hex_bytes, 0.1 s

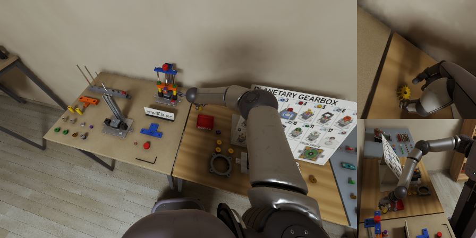R 123 639 510, 0 100 0, 69 0 72, 22, tips 12 15 105, 13 63 106, 5 37 62, -8 34 55. Base. Camera 669, 0 83 55, 100 0 0

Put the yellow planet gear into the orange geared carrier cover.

800802824800800800B95800800800800800800800800800800800800800800800
